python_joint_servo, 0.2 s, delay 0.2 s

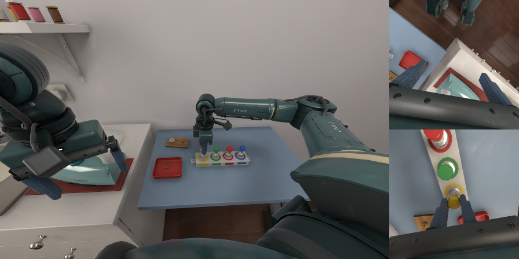R joints 82 58 -86 108 -95 89 166, 437 -265 86, 0 0 -100, -90 44 0, 24. L joints 104 30 -80 116 -71 100 -91, 343 75 247, 0 0 -100, 0 100 0, 110. Torso joints 352. Base. Camera 106 -41 494, 70 -38 -61, -48 -88 0
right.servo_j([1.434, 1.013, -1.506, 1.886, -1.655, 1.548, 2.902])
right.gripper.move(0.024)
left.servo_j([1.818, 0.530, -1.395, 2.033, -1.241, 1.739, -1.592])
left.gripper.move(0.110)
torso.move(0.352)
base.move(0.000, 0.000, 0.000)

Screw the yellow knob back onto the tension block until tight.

right.servo_j([1.434, 1.010, -1.506, 1.884, -1.655, 1.548, 2.904])
right.gripper.move(0.039)
